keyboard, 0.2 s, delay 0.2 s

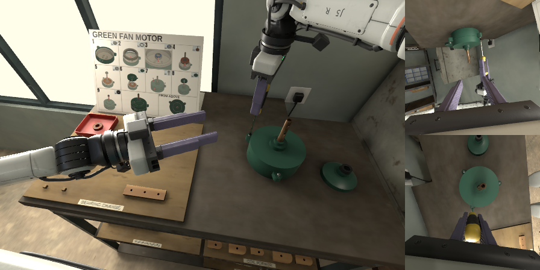R 158 360 424, 0 100 0, -50 0 -87, 29. L 7 310 297, 93 6 35, -35 0 94, 60. Base. Head 12 49. Camera 534, 0 75 66, 100 0 0

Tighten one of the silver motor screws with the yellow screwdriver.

R> q24 x29
